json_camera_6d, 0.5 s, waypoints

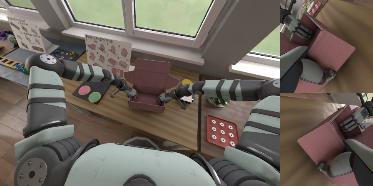R 166 73 673, 1 52 85, -98 -15 11, 6, tips 13 31 103, 17 49 104, 3 50 105, -10 52 101. L -60 39 695, 0 53 85, -98 -16 10, 6, tips 14 -30 104, 18 -48 104, 3 -49 104, -10 -58 101. Base. Head 7 58. Camera 662, 0 -53 -85
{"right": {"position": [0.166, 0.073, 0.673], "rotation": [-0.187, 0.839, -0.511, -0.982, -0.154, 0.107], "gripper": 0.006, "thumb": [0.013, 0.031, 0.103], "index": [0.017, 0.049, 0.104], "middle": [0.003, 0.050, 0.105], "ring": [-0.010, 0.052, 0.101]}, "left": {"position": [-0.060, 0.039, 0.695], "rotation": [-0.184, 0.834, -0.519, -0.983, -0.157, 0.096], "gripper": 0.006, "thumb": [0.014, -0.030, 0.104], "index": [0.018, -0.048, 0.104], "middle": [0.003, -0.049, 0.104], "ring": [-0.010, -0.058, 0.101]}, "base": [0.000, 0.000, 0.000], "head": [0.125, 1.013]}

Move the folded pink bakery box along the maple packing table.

{"right": {"position": [0.184, 0.062, 0.696], "rotation": [-0.321, 0.810, -0.490, -0.947, -0.272, 0.170], "gripper": 0.000, "thumb": [0.014, 0.040, 0.100], "index": [0.017, 0.047, 0.103], "middle": [0.003, 0.049, 0.105], "ring": [-0.010, 0.051, 0.101]}, "left": {"position": [-0.029, 0.002, 0.732], "rotation": [-0.318, 0.810, -0.493, -0.948, -0.269, 0.169], "gripper": 0.000, "thumb": [0.015, -0.039, 0.101], "index": [0.017, -0.046, 0.103], "middle": [0.003, -0.048, 0.104], "ring": [-0.010, -0.058, 0.101]}, "base": [0.000, 0.000, 0.000], "head": [0.124, 1.012]}
